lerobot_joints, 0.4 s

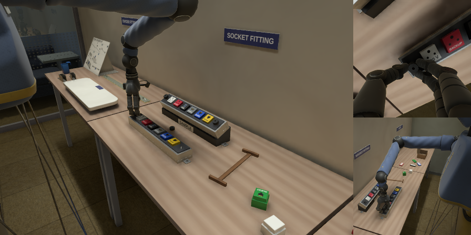R joints 83 4 -112 96 -68 -10 -51, 615 150 851, 0 0 -100, -61 -79 0, 13, tips 0 -19 176, 15 18 178, -15 16 177. Torso joints 856. Base. Camera 92 -992 1396, 51 75 -43, 82 -58 -4
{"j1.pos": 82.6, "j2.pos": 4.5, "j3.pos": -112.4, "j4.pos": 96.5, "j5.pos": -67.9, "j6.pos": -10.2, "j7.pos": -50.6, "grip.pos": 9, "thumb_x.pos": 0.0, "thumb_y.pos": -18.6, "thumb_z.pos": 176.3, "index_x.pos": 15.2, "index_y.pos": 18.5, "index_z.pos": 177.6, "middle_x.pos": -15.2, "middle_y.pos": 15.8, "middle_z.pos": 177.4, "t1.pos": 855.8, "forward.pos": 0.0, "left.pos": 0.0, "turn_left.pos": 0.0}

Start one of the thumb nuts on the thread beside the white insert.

{"j1.pos": 78.2, "j2.pos": 6.4, "j3.pos": -106.7, "j4.pos": 95.9, "j5.pos": -73.1, "j6.pos": -13.9, "j7.pos": -5.0, "grip.pos": 0, "thumb_x.pos": 0.0, "thumb_y.pos": 1.1, "thumb_z.pos": 167.7, "index_x.pos": 15.2, "index_y.pos": 3.1, "index_z.pos": 172.1, "middle_x.pos": -15.2, "middle_y.pos": 3.4, "middle_z.pos": 172.8, "t1.pos": 854.2, "forward.pos": -0.1, "left.pos": -0.1, "turn_left.pos": 0.0}
